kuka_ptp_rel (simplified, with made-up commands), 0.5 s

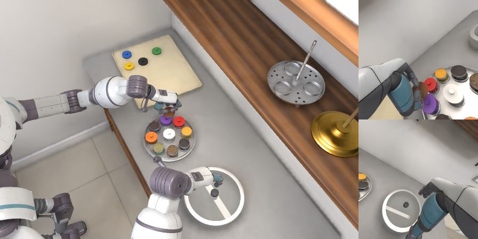R joints 88 58 -39 119 -122 93 -135, 707 -294 271, 0 0 -100, 100 0 0, 119, tips 21 -14 152, 30 130 154, 6 130 155. L joints 67 29 -28 111 26 -91 29, 782 163 111, 8 0 -100, -99 10 -7, 2, tips 24 -40 133, 27 -70 135, 9 -56 78. Torso joints 406. Base. Camera 490 -639 1353, 21 50 -84, 92 -40 0

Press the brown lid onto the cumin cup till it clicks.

R: PTP_REL {A1 0.09, A2 -0.01, A3 0.03, A4 -0.02, A5 0.04, A6 0.06, A7 -0.02}
L: PTP_REL {A1 1.00, A2 -7.72, A3 -7.76, A4 2.26, A5 -4.04, A6 -2.04, A7 1.50}
L: GRIP(0.0)
